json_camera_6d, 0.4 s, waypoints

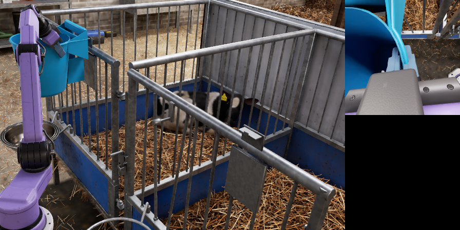R -442 -246 1485, 23 50 84, 73 48 -49, 8. Camera 1725, 7 -89 -46
{"arm": {"position": [-0.442, -0.246, 1.485], "rotation": [0.641, -0.726, 0.251, 0.731, 0.477, -0.488], "gripper": 0.008}}

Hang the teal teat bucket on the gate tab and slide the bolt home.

{"arm": {"position": [-0.356, -0.256, 1.365], "rotation": [0.581, -0.751, 0.313, 0.794, 0.438, -0.422], "gripper": 0.000}}
